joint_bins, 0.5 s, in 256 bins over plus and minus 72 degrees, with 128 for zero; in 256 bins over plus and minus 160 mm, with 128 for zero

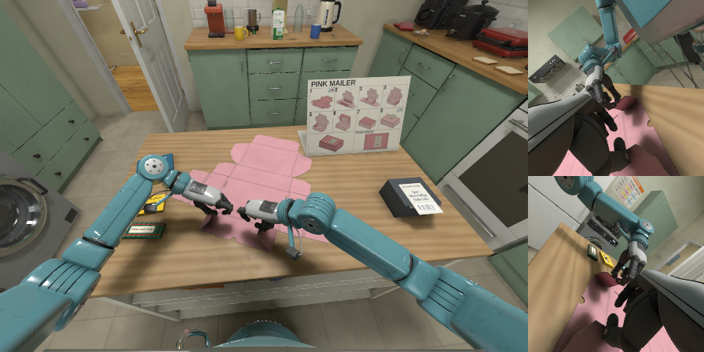R joints 32 24 -54 110 39 -50 -4, 411 35 863, 13 26 -96, 44 85 30, 6, tips 17 31 106, 18 62 107, 6 43 73. L joints 34 26 -25 85 86 -87 -74, 440 128 863, -3 -29 -96, 13 95 -29, 6, tips 18 -31 106, 18 -62 107, 6 -43 72. Torso joints 326. Base. Head 0 49. Camera 140 0 1379, 66 0 -75, 0 -100 0

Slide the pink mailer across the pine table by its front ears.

143 136 127 141 143 96 128 40 128 124 128 128 132 128 128 128 128 142 136 121 133 121 114 129 38 127 132 128 127 125 128 128 128 128 128 128 128 128 128 128
